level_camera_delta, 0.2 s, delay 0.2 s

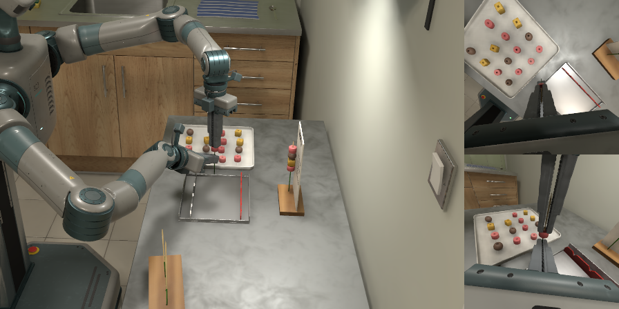R -29 944 1545, 56 43 70, 78 0 -62, 2. L -26 889 1549, 1 100 0, 79 -1 -62, 7. Base. Camera 1005, 2 51 86, 100 -3 0

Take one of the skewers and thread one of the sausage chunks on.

R500501500499500500498 L500528501501500501502 B500500500
